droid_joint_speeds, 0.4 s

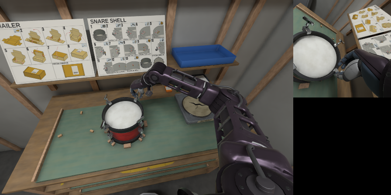R joints 62 49 -60 100 68 -62 -3, 552 -157 265, 10 -7 -99, 70 71 2, 16, tips 13 25 105, 20 54 106, 5 54 105, -8 33 55, -18 33 50. Torso joints 835. Base. Head -22 46. Camera 126 -33 708, 64 -26 -72, -37 -93 0

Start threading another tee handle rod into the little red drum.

[0.17, -0.28, 0.02, -0.77, 0.43, -0.02, -1.11, 0.80, 0.000, 0.000, 0.000, 0.000, 0.000, 0.000, 0.000, 0.000, 0.000, 0.000, 0.000, 0.000, 0.000, 0.000, 0.000, 0.000, 0.000, 0.000, 0.000, 0.00, 0.00]
